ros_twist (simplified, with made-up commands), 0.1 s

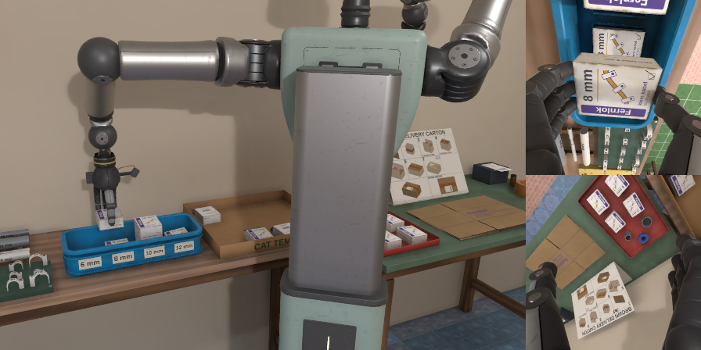R 536 -161 1292, 0 0 -100, 0 100 0, 126, tips 0 -75 145, 23 74 147, 0 74 147, -23 74 147. L 102 673 944, 1 1 -100, -80 -60 -1, 80, tips 0 51 145, 23 -47 147, 0 -47 147, -23 -47 147. Base. Camera -1098 -35 1488, 93 19 -30, 21 -98 2

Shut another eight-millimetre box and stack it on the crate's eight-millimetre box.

right_twist: {linear: {x: 0.000, y: 0.000, z: 0.000}, angular: {x: 0.00, y: 0.00, z: 0.00}}
right_gripper: {position: 0.126}
right_thumb: {thumb_x: 0.000, thumb_y: 0.000, thumb_z: 0.000}
right_index: {index_x: 0.000, index_y: 0.000, index_z: 0.000}
right_middle: {middle_x: 0.000, middle_y: 0.000, middle_z: 0.000}
right_ring: {ring_x: 0.000, ring_y: 0.000, ring_z: 0.000}
left_twist: {linear: {x: 0.024, y: -0.059, z: -0.158}, angular: {x: 0.00, y: 0.00, z: 0.00}}
left_gripper: {position: 0.065}
left_thumb: {thumb_x: 0.000, thumb_y: 0.000, thumb_z: 0.000}
left_index: {index_x: 0.000, index_y: 0.000, index_z: 0.000}
left_middle: {middle_x: 0.000, middle_y: 0.000, middle_z: 0.000}
left_ring: {ring_x: 0.000, ring_y: 0.000, ring_z: 0.000}
cmd_vel: {linear: {x: 0.000, y: 0.000}, angular: {z: 0.00}}
